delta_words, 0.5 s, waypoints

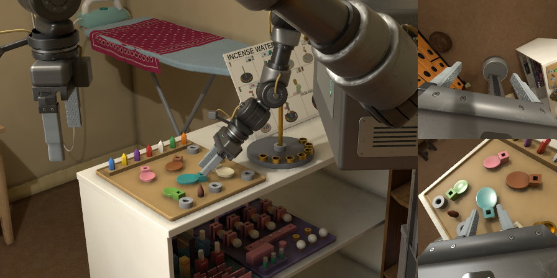R -39 858 1749, -68 73 -9, -13 0 99, 41. L -219 386 907, 0 100 0, 2 0 100, 110. Camera 1688, -1 40 92, 100 3 0

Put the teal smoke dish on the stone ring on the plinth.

R down 25 tipaway 0 close 40 L left 1 down 1 tipaway 0
